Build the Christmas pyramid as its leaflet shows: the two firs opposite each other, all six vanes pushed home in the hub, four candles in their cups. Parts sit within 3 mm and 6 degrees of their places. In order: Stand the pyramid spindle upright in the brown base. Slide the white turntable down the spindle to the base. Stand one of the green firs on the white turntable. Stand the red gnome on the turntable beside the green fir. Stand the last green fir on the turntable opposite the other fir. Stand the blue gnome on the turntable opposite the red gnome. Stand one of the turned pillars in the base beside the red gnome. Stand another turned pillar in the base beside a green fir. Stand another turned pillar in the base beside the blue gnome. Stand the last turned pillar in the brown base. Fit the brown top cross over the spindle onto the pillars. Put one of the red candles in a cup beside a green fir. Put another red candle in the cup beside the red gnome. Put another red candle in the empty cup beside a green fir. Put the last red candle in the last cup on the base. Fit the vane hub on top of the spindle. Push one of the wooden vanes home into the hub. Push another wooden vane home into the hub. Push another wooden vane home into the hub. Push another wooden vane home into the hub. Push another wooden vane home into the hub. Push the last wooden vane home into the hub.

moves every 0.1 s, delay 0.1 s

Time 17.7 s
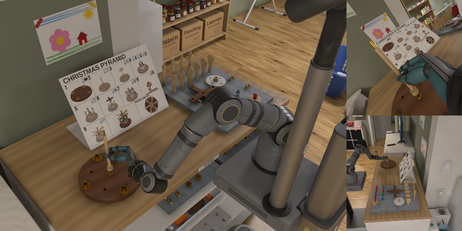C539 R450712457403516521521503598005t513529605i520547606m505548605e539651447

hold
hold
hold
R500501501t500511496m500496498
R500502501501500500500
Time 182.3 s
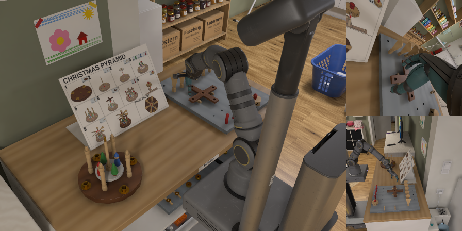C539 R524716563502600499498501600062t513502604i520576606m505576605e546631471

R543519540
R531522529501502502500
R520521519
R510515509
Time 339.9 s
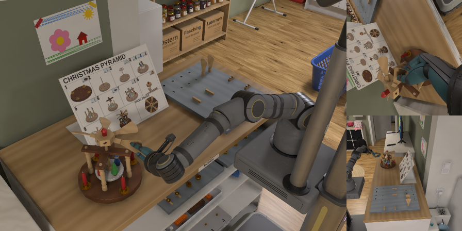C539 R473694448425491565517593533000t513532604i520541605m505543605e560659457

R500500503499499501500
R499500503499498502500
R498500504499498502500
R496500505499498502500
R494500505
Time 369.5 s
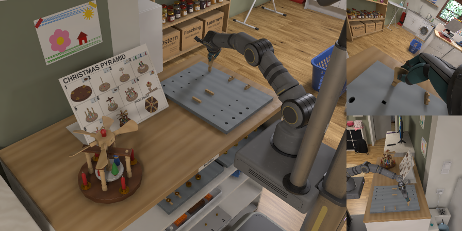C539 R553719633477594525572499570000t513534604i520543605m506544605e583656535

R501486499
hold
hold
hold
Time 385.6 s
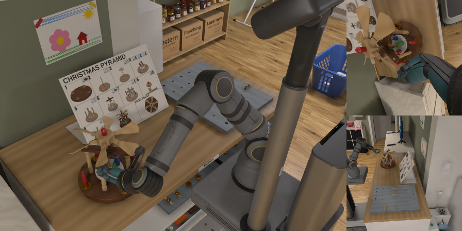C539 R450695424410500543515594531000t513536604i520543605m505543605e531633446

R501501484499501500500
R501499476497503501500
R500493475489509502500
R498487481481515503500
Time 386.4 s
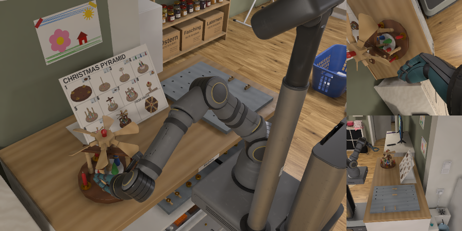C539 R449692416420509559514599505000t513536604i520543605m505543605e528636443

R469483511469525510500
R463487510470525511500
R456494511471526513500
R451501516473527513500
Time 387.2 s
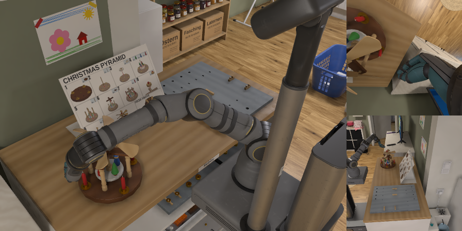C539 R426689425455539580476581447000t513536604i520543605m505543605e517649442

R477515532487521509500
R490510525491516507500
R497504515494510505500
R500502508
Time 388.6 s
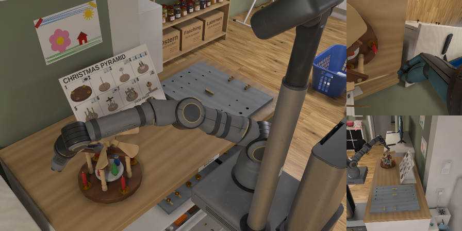C539 R418695438474550582450566444000t513536604i520543605m505543605e514656444

R508497506
R506494504
R504492503
hold
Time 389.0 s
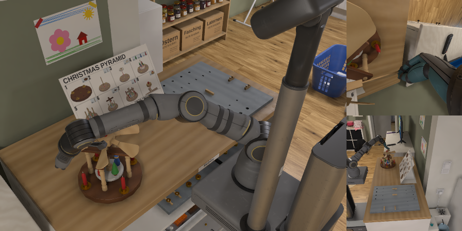C539 R420694440474550582450566444000t513536604i520543605m505543605e515652448

hold
hold
hold
hold
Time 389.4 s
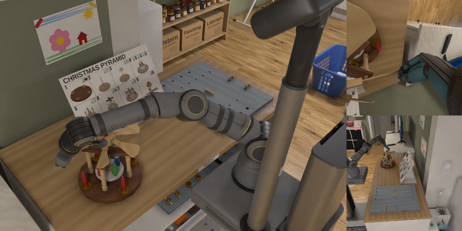C539 R421693440474550582450566444000t513536604i520543605m505543605e516652448

hold
hold
R501499500
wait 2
R500502500
R499505500
R497506499
R494504497
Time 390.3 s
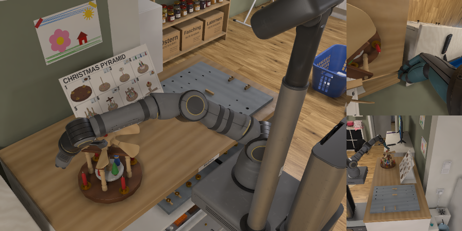C539 R421693439474550582450566444000t513536604i520543605m505543605e515652447

R487501492
R482497490499499502500
R484483497496498507500
R491466509492497513500
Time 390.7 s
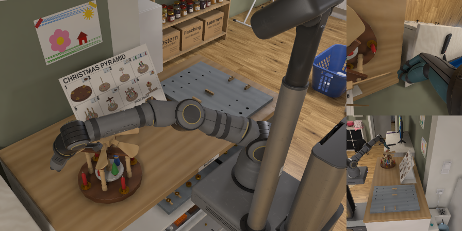C539 R417694437473551582450565443000t513536604i520543605m505543605e513657443

R503452525489497516500
R514447536487498517500
R523448544485500515500
R527451548482501514500
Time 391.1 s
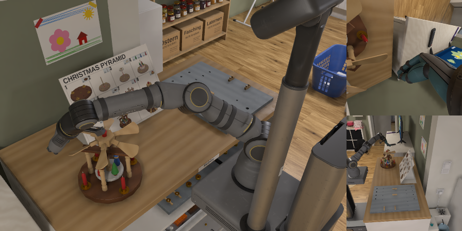C539 R416680444463554575442550436000t513536604i520543605m505543605e518648452

R527458553477504511500
R524467555472507509500
R517481553467510506500
R509495549464512503500
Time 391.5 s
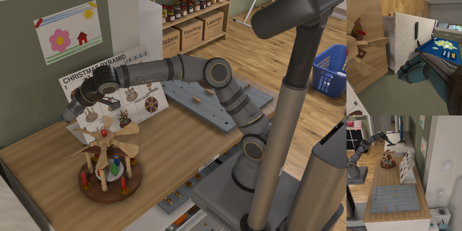C539 R424669459459566563434526429000t513536604i520543605m505543605e533637467

R501509543464514500500
R494520538464516497500
R487530532465518494500
R482539527467520491500
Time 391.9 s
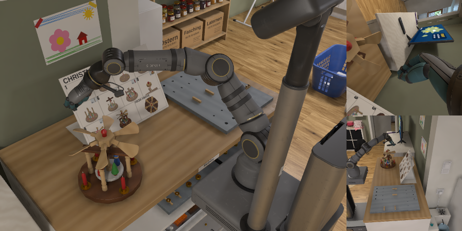C539 R425672471466586539424499435000t513536604i520543605m505543605e537640477

R476546520470522489500
R474549515473523487500
R477547508477523486500
R482540503482521486500
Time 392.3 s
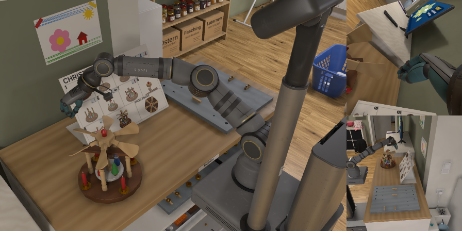C539 R418686476484598514410491457000t513536604i520543605m505543605e527651479

R492529499487518487500
R499518497491514490500
hold
R503503499
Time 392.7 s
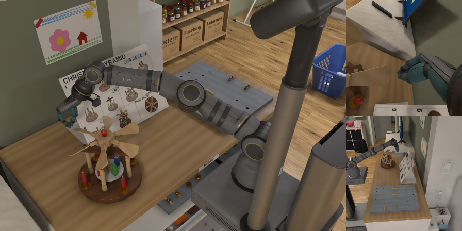C539 R415695476498600501403499475000t513536604i520543605m505543605e517661472

hold
hold
hold
hold
R504500500
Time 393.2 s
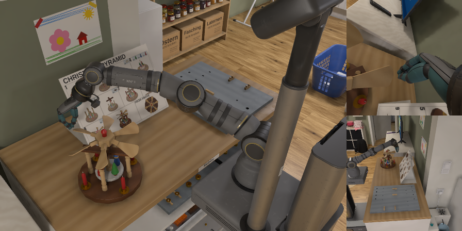C539 R416695475500600500403500477000t513536604i520543605m505543605e517661472

R507500499
R510500498
R511499497499500500500
R510498497
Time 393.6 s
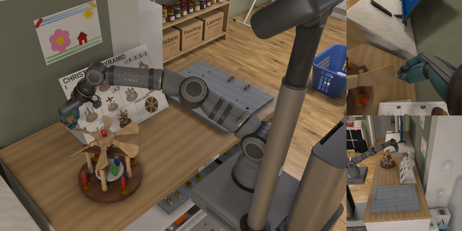C539 R418696475500600500403500477000t513536604i520543605m505543605e519659474

R509496498
R506494498
R504492499
hold
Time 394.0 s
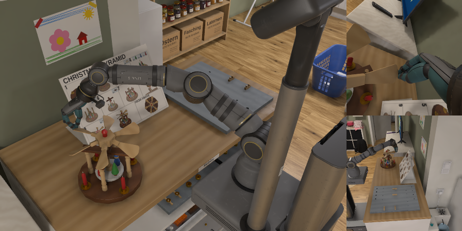C539 R420695474500600499403500478000t513536604i520543605m505543605e523656477

hold
hold
R501498501
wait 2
R500502501
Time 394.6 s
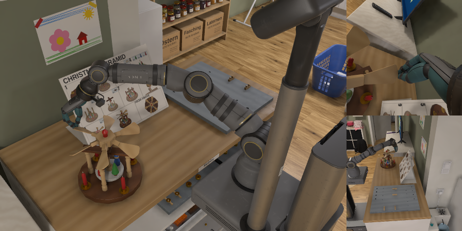C539 R420693474500600499403500477000t513536604i520543605m505543605e523656477

R499505501
R496506503
R493504505
R488501508501499502500
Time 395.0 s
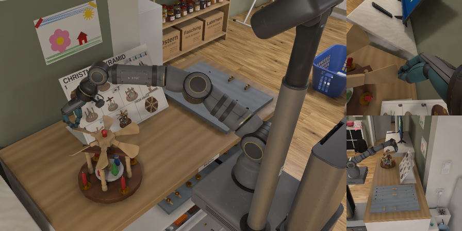C539 R419695474500600499403500477000t513536604i520543605m505543605e522656476

R484498513500498506500
R489492521500494514500
R496488526499492518500
R502493517499496509500
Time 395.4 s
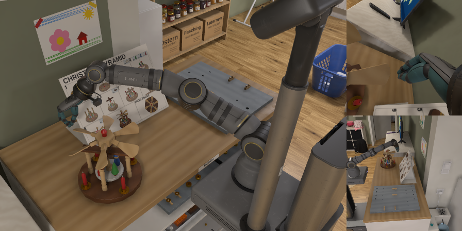C539 R415694478492600499404493474000t513536604i520543605m505543605e519661474

R504502501499502496500
R502508485500506487500
R501510480501507486500
R501506484
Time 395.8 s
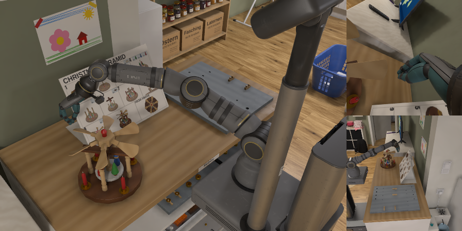C539 R416695479494600499403494475000t513536604i520543605m505543605e520661477

hold
R501500497501501498500
hold
hold
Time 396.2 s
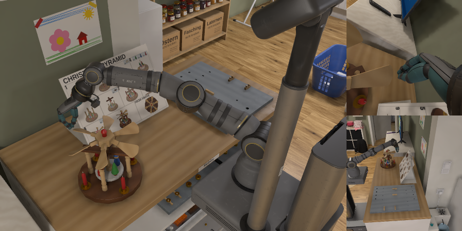C539 R416696476500600500402500478000t513536604i520543605m505543605e517662472

hold
R504499499
R507499498
R510498497
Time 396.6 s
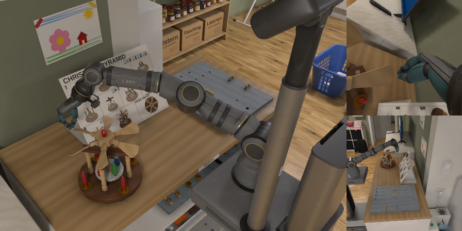C539 R416696475500600500402500478000t513536604i520543605m505543605e517662471

R511499497
R511498497
R509497497
R507494498
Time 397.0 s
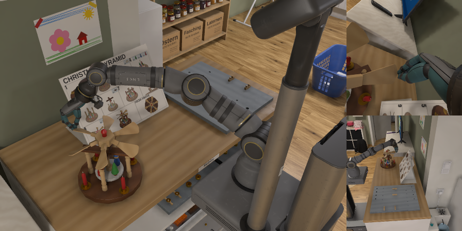C539 R419696474500600500402500478000t513536604i520543605m505543605e521657476

R504492499
hold
R501495500
hold
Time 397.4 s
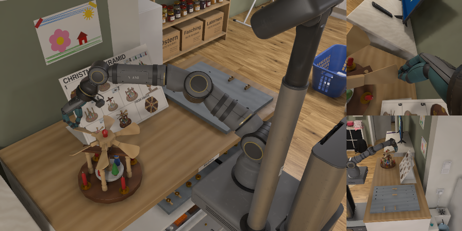C539 R420694474500600500402500478000t513536604i520543605m505543605e523655476

hold
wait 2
R501503501
R499506502
R496506503
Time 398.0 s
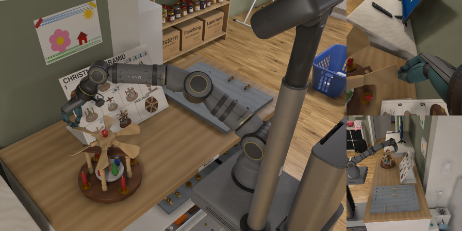C539 R420694474500600500402500478000t513536604i520543605m505543605e523655476

R492503505500500501500
R485500510499499504500
R480499516499499508500
R480496526497498518500
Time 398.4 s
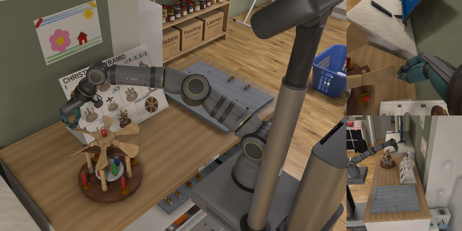C539 R418695475499600500403499478000t513536604i520543605m505543605e520658475

R485493534496498528500
R494489542496497536500
R502485543498497539500m500499500
R509483534504497537500t500496500i500504501m501505500
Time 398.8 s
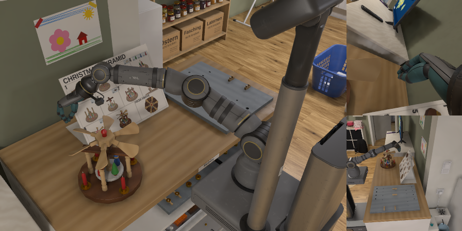C539 R411694484477597496406476475000t513536604i520543605m505543605e524662482

R514483519511498529500t500485501i501513501m500511500
R517485491517499510500t500481501i500520501m500521501
R519487468518502490500t500480500i500519500m500518500
R523484456512504474500m500513500
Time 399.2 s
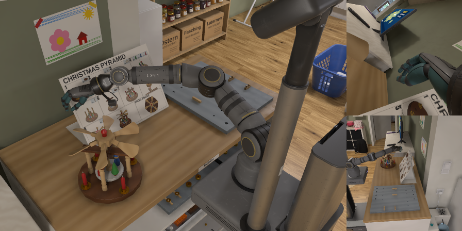C539 R413689491447585502419450470015t513526605i521553606m505553605e537661495

R528477458503507466500
R531469467495508465500t500497500
R530466475490507468500
R526470483488506474500
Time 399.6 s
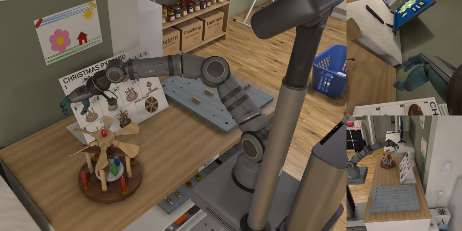C539 R422684479474596512407479471040t513513604i520565606m505566605e536644482

R520476490489504481500
R513485495492503488500
hold
hold
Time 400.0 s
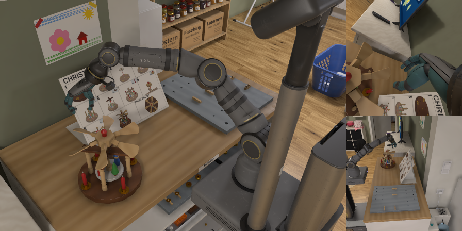C539 R429676474498600502403498477040t512513604i520565606m505566605e532644477

hold
hold
hold
R501499501
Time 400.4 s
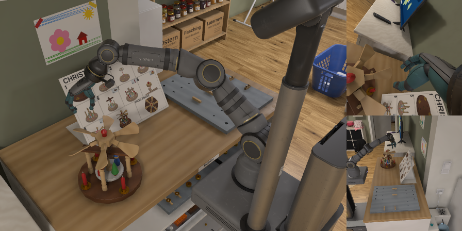C539 R430675474500600500402500478040t512513604i520565606m505566605e531644476

hold
hold
hold
hold
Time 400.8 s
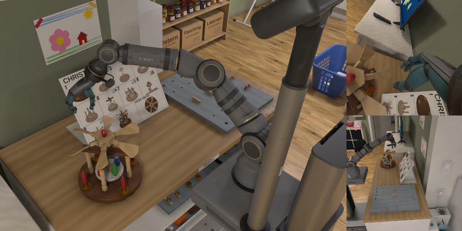C539 R430675474500600500402500478040t512513604i520565606m505566605e531644476

hold
hold
hold
hold
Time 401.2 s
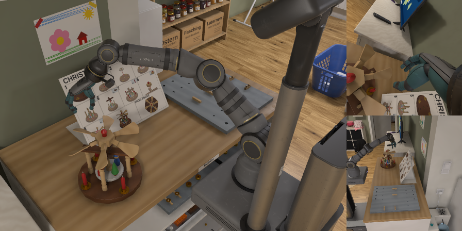C539 R430675474500600500402500478040t512513604i520565606m505566605e531644476

done
